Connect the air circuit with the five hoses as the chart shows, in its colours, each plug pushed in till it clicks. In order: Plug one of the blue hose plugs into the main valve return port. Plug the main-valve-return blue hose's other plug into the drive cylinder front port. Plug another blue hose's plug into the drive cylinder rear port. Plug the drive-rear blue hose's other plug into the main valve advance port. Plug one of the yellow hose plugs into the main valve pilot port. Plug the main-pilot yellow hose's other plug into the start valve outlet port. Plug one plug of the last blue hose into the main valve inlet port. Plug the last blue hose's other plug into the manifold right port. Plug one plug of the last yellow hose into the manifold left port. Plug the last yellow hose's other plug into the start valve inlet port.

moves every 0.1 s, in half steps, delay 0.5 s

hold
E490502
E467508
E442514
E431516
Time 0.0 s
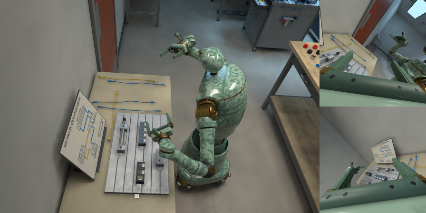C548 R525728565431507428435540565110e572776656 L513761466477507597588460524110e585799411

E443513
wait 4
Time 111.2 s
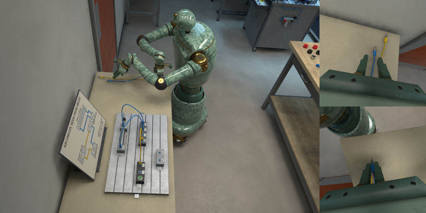C548 R522820611510600499510498400012e482777675 L432812605438579499498500600028e520782560

L491512503499496510500
L477528505497492522500
L466542508498490533500
L461548509498490539500
L468548509498492531500
L480540508501496517500
L490528505499498508500
L494520504
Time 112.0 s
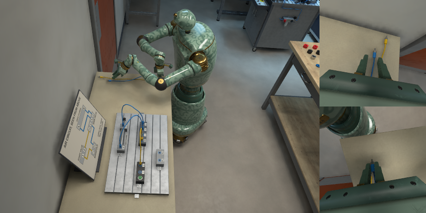C548 R522820611510600499510498400012e482777675 L428816605430572495494501600028e521787562

L497512501
R500500500
L498510499
hold
L498510499501500498472
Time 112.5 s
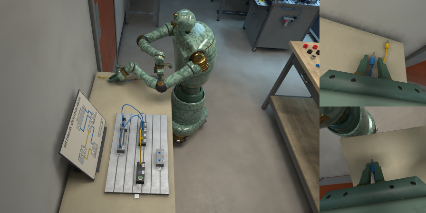C548 R522820611510600499510498400012e482777675 L422826607419558491489501599028e522794566

L500506500
L502502494
hold
hold
hold
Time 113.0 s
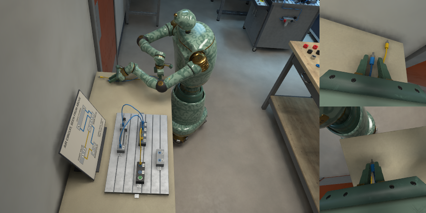C548 R522820611510600499510498400012e482777675 L422826607418557491489500599027e522794566

hold
R500498500497498501500 L501480498502498488500
R501496498497496503500 L504458495507496477500
R499494497495494503500 L516446484526484479500
R499494497493492502500 L530450472544468487500
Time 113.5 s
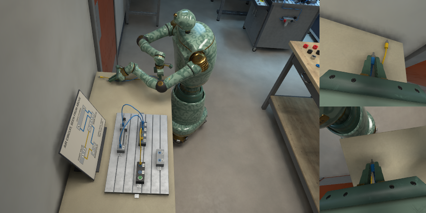C548 R522820611510600499510498400012e482777675 L422826607418557491489500599011e522794566

R499492497492490504500 L537458464555456493500
R497490497492488506500 L540464460558452496500
R495486496489486507500 L543468459558450498500
R496486494487484506500e499516508 L540468460558448498500
R496484494485480508500 L540468460558448496500
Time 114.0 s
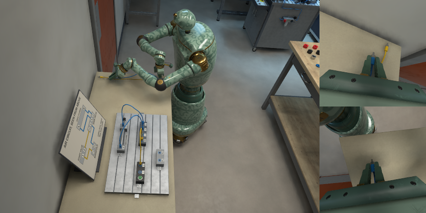C548 R521819611508600496514494401012e481778676 L425817604428569494476484596011e521789563

R496484494484480510500 L541468459556448495500
R494482494486480510500 L541466457556448495500
R494482494486480510500 L541468459557448493500
R494482494486480512500 L540468460557448491500
R496482494486480512500 L540468460556446491500
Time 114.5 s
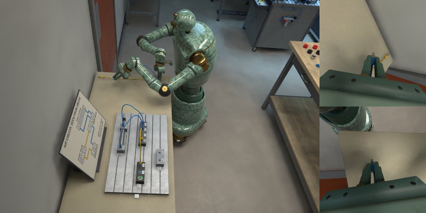C548 R520816610504599486529485405012e481780677 L436808593431573500439442555011e529794554

R496482492485478514500 L543466459554446490500
R494482494485480514500e504520508 L543468459554446488500
R494482494487480515500e506520508 L541468459554446488500
R494482494487480515500e504516508 L541468459554446488500
R496482494487482515500e502514507 L543468459555446486500
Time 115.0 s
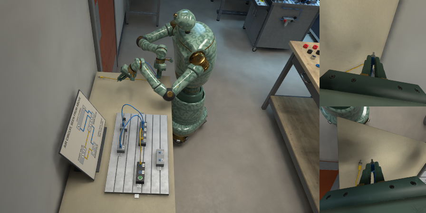C548 R518811608497596472548477415012e481782680 L447799582434575507425435486011e536795546

R496482494487484513500 L541468459554446484500
R496484494489484513500 L541466459552446483500
R497486497492486512500 L541466459552444483500
R497488497493490510500 L541468459552444483500
R497490497493492508500 L540468460550446482500
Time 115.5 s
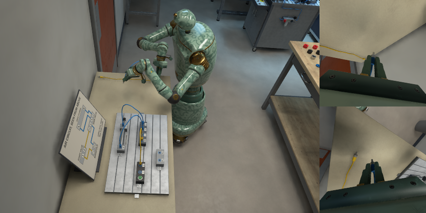C548 R516806606491591459566474429012e482787682 L458791571437577513442465426011e544792537

R499492497496494507500 L539468464545450483500
R500494500496494505500 L534472467539456483500
R500496500 L524480476529470488500
R500498500499498502500 L513488487517482493500
R500498500499498502500 L506494494508492496500
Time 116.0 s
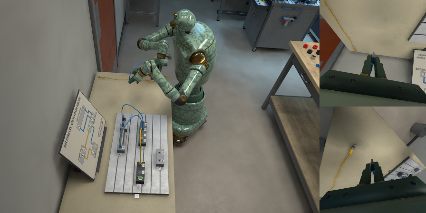C548 R515803605487586450576476440012e482789683 L469782560441578520486515402011e554783527

hold
hold
hold
hold
B500504500
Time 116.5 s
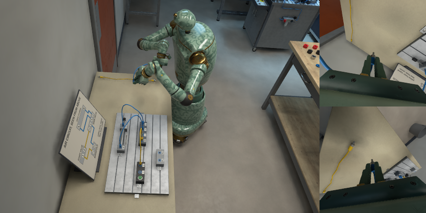C548 R515802605486585448579478443012e482790683 L474777554443579524513537408011e560778523

B499510500
B498516500
B497521500
B497526500
L502500501 B497531500
B496535500
B496539500
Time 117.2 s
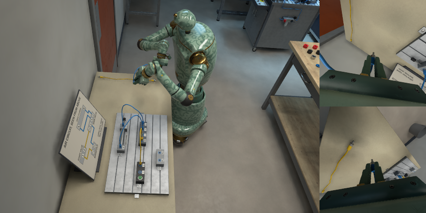C548 R516802602487584448579477443012e484790680 L475778552443579524513537408011e562778519

B495543500
B495547500
B495550500
B494552501
B494554501
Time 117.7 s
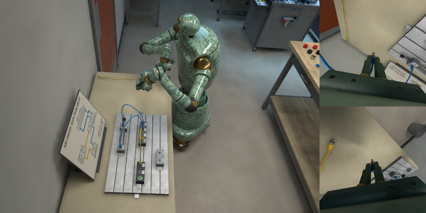C548 R522802587487584448579477443012e491790664 L482778537443579524513537408011e569778503

B494556500
B493558500
B493558500
R502498501 B494558500
B494557500
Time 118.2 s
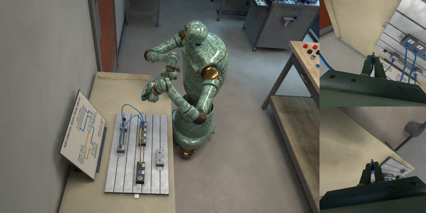C548 R533802563487585448579477443012e502790639 L493778513443579524513537408011e581778478

B494557500
B494555500
B494553500
B494550500
B495547500
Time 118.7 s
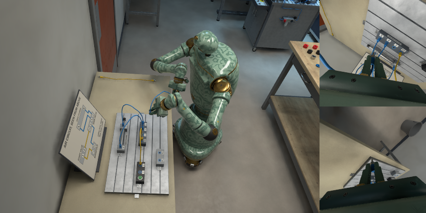C548 R546802534487585448579478443012e515790610 L506778484443578524513537408011e594778449

B496543501
B496540500
B496536500
B496532500
B497527500
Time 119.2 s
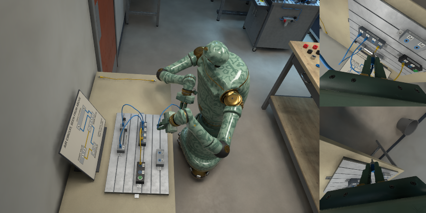C548 R558802508487585448579478443012e527790584 L518778458443578524513537408011e605778424

B498522500
B498516500
B498511500
B499506500
hold
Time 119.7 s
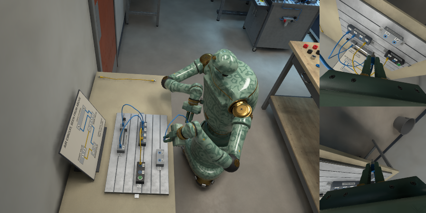C548 R567802489487585448579478443012e534790567 L526778439443578524513537408011e613778407

hold
hold
hold
hold
hold
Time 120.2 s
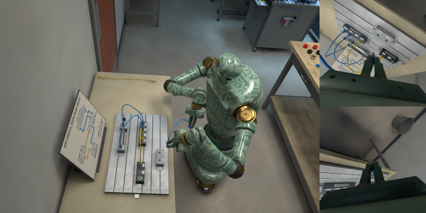C548 R569802483487585448579478443012e536790562 L529778433443578524513537408011e615778402

R478494497499504502500 L499500497497500501500
R452490493501510504500 L496500494493502502500
R425484486500514506500e493490508 L492502491489504503500
R402480483499518510500e494492506 L491504489485504501500
R389478481500522513500e494488504 L488504486480504502500
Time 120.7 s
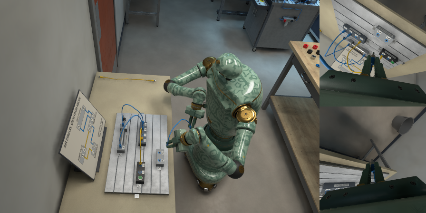C548 R569802484487585448579477443012e536790562 L529778434443579524513537408011e615778402

R382476481500524513500e494482498 L485506482478506503500
R382476482503526511500e495478490 L483506480473508504500
R382478482505530510500e497472482 L482508477472508503500
R381478484507532511500e500464473 L481506475470508503500
R383478485509534511500e503462465 L482506477472508503500
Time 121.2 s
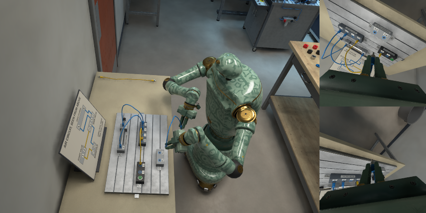C548 R548798480474584452571483432012e535787564 L527779431442580516510526404011e613778403

R385484486509536511500 L485506480476506503500
R390494487510534509500 L487506483479504501500
R423524492508522507500 L490502486483504501500
R458552495503512505500 L494500492487504502500
R480556498 L495500496491502501500
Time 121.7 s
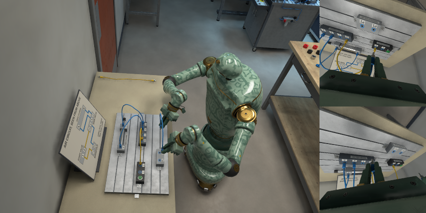C548 R516793475456583467551493414012e534779559 L521781425440580500501501400011e609779405

R492542498500500500500 L496500499496502501500
R498522499
R503506499 L503498499
hold
hold
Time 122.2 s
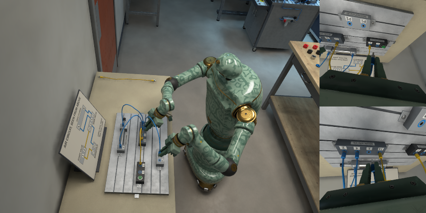C548 R497801473447583480535500406012e537777552 L519782421440579490498486401011e607780406

hold
hold
hold
R503498499
hold
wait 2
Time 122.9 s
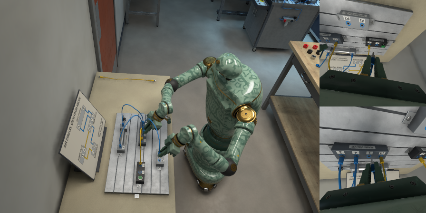C548 R497804472448583480535500406012e537778552 L518782421439579490498486401012e607780406

R494510506499502504500 L501498503498500499500
R486520512496504507500
R486524510496504505500
R494520506 L500498500
R499518504499502502500
R499518502
R500512500
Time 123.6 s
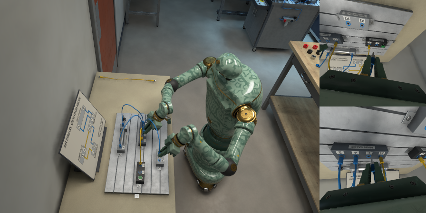C548 R496805473446582480534500406012e537780554 L518782421440579490497485401012e607780406

hold
hold
hold
R500514500
R500522500
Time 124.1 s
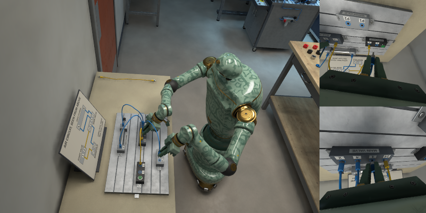C548 R494810474444580480532499405012e537783555 L518782421440579490498485401012e607780406

R500528500
R500532500
R500530500
hold
hold
R502518501
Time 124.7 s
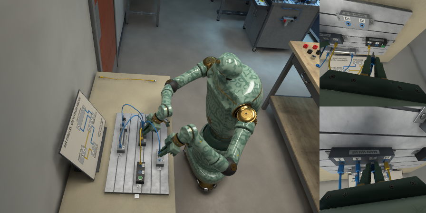C548 R494811474442579480532499405012e537784555 L519782421440579490498485401012e607780406

R502510501
R502502501
R504496501
L502498501
R504494501
hold
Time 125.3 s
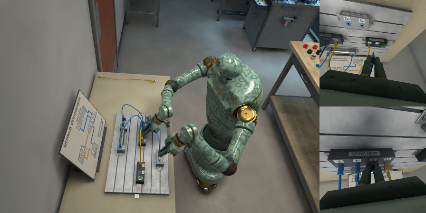C548 R494812474442579480532499405012e537784555 L518782421440579490498485401012e607780406

hold
R504494501500500500516
hold
hold
hold
R506490502 L503502505503502499500
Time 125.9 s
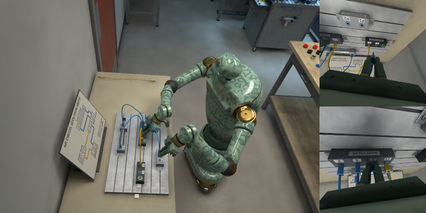C548 R494812474444580480532499405012e537784555 L518782421440579490498485401012e607780406

R517468506e494488506 L505504512505508497500
R529448520500498500500e486484517 L507506523510518495500
R534434536502494501500 L510512535515526492500
R533434561503490499500 L512518546518534491500
R526444588503486497500 L516518554515544492500
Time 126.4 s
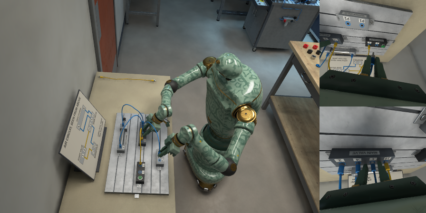C548 R495811474444580480532499405028e537783555 L518782421440579490497485401012e607780406

R522450608505482497500 L517518558510550495500
R520454614506480500500 L519520557505552497500
R520454614506480500500 L516528547502546501500e496528513
R520454614504480499500 L511542537499534502500e499538516
R521454610505480497500 L504550527499520502500
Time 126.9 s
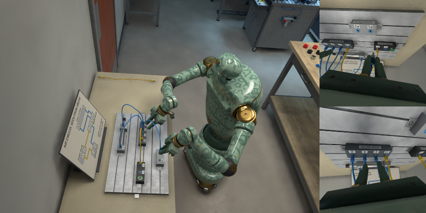C548 R503797484445581477538499407028e532781567 L521786430445583513474497403012e608782406

R520456605505482497500 L499552515498508499500
R517462590504484499500 L496546505
R512474565504488499500 L497534503
R507484538503494499500e508494534 L499520502
hold
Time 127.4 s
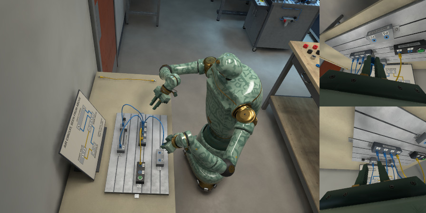C548 R508784514450581470555503416028e528776596 L524794442455582535439500421012e608790409

R501498504
hold
hold
hold
L494510500502502501500
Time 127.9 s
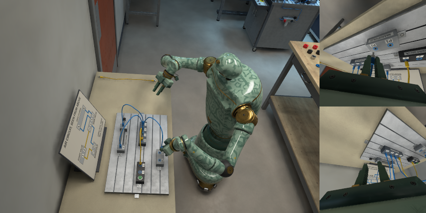C548 R511777532453582466563505423028e530772611 L523804443456583535437500422012e609794411

L488520498501504503500
L492522499
L498520499
L499518502
L500516500
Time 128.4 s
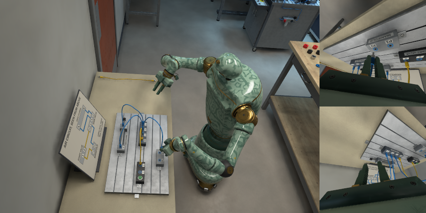C548 R511777532453582467563505423028e530772611 L523805443456583535437500422012e609795412

hold
hold
hold
L502516501
L502524501
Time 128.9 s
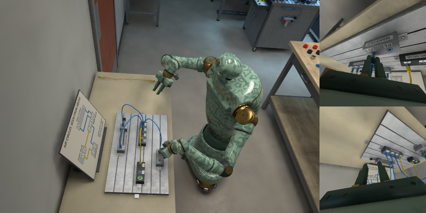C548 R511777532453582467563505423028e530772611 L521809443456582536436499423012e609798413

L500528500e503518511
L500532500
L500530500
hold
hold
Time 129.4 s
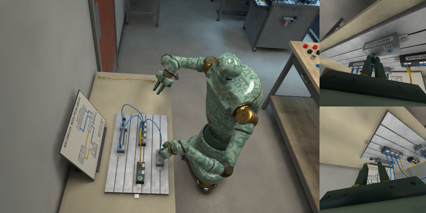C548 R511777532453582467563505423028e530772611 L521810443454581536436499423012e610799413

L502516501
L502508501
L500500500
L502494501
hold
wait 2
